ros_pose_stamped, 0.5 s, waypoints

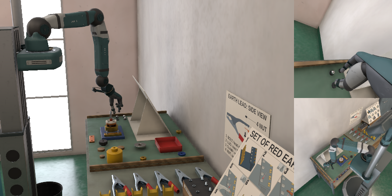R 448 280 65, 3 -5 -100, 78 63 -1, 13, tips 15 27 124, 16 67 125, 7 43 74. Base. Camera 236 -1801 685, 18 95 -25, 98 -19 -1
pose: {position: {x: 0.4484, y: 0.2797, z: 0.0651}, orientation: {x: 0.431, y: 0.902, z: -0.017, w: 0.026}}
gripper: {position: 0.0134}
thumb: {thumb_x: 0.0151, thumb_y: 0.0267, thumb_z: 0.1243}
index: {index_x: 0.0156, index_y: 0.0669, index_z: 0.1253}
middle: {middle_x: 0.0067, middle_y: 0.0433, middle_z: 0.0740}
base: {forward: 0.0000, left: 0.0000, turn_left: 0.000}

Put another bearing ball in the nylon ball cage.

pose: {position: {x: 0.4516, y: 0.2989, z: 0.0589}, orientation: {x: 0.395, y: 0.917, z: -0.018, w: 0.044}}
gripper: {position: 0.0138}
thumb: {thumb_x: 0.0154, thumb_y: 0.0272, thumb_z: 0.1243}
index: {index_x: 0.0155, index_y: 0.0659, index_z: 0.1252}
middle: {middle_x: 0.0066, middle_y: 0.0438, middle_z: 0.0734}
